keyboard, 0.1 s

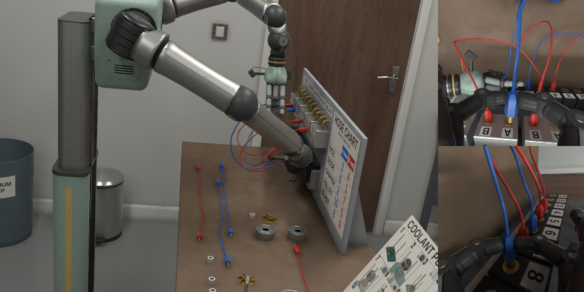R 331 738 1895, 5 48 87, -2 -87 49, 8, tips 0 -16 129, 23 78 145, 0 9 128, -23 84 143. L 238 533 1909, 3 100 -5, 0 5 100, 7, tips 0 15 127, 23 -88 141, 0 -10 130, -23 -87 141. Base. Camera 818, 3 34 94, 100 -9 0

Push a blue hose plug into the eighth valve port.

R> d2 r1 s2 x8 L> x7
